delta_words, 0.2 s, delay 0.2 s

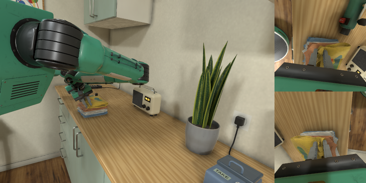R -276 351 955, 29 89 36, -77 44 -47, 18. L -346 352 1054, 43 89 14, 73 -44 53, 19. Camera 436, 2 25 97, 100 -8 0

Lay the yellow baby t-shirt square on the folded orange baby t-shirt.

R up 1 tipaway 0 open 8 L up 1 open 8
